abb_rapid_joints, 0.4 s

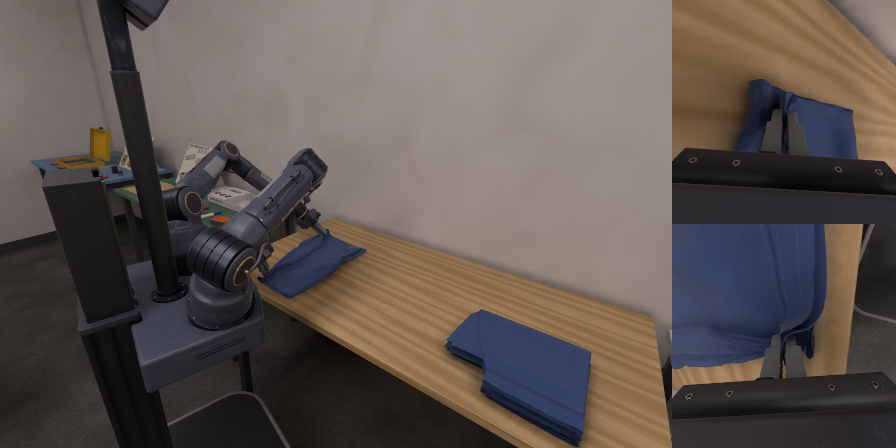R joints -29 75 33 114 76 -58 -146, 302 132 831, 37 10 -93, -90 -24 -38, 3. L joints 38 61 25 78 7 12 -21, 659 297 840, 61 -35 -71, 21 -79 57, 4. Torso joints 562. Base. Camera -116 -848 1458, 55 74 -38, 81 -59 2
T_ROB_R: MoveAbsJ [-28.9,75.2,33.3,113.5,76.1,-58.0,-145.7], vmax, fine, tool0;
T_ROB_R: g_MoveTo 3.3;
T_ROB_L: MoveAbsJ [38.3,60.8,24.9,78.3,7.1,12.2,-20.5], vmax, fine, tool0;
T_ROB_L: g_MoveTo 4.5;
Set_torso [561.6];
Set_base [0.0,0.0,0.0];

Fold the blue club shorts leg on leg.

T_ROB_R: MoveAbsJ [-27.8,74.6,34.4,112.5,80.5,-56.7,-150.5], vmax, fine, tool0;
T_ROB_R: g_MoveTo 28.3;
T_ROB_L: MoveAbsJ [39.2,60.9,25.3,77.9,6.9,13.0,-21.0], vmax, fine, tool0;
T_ROB_L: g_MoveTo 27.8;
